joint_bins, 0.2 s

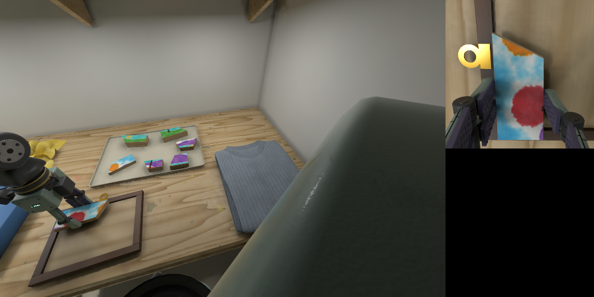R joints -68 99 77 115 77 98 -109, 653 70 46, 0 0 -100, -87 49 0, 51. Torso joints 555. Base. Camera 212 -61 489, 49 -53 -69, -73 -68 0

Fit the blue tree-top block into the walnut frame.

128 127 130 129 130 127 128 89 128 128 128 128
